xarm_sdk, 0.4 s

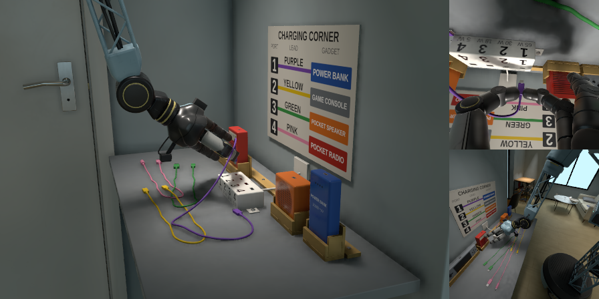R 664 562 93, 72 34 -60, -44 90 -2, 4, tips 0 -20 160, 30 93 177, 0 7 162, -30 93 177. Camera 773 -483 393, -11 96 -27, 99 11 -2
arm.set_servo_cartesian([663.9, 561.8, 92.7, -178.2, 52.8, -152.6])
arm.set_gripper_position(23)
arm.move_thumb(0.0, -20.5, 159.8)
arm.move_index(30.3, 92.9, 177.2)
arm.move_middle(0.0, 7.0, 161.7)
arm.move_ring(-30.3, 92.7, 176.9)

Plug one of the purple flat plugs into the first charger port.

arm.set_servo_cartesian([664.1, 562.0, 88.9, -177.8, 52.7, -152.1])
arm.set_gripper_position(0)
arm.move_thumb(0.0, -7.5, 152.6)
arm.move_index(30.3, 92.5, 177.0)
arm.move_middle(0.0, -10.9, 151.0)
arm.move_ring(-30.3, 92.2, 176.7)
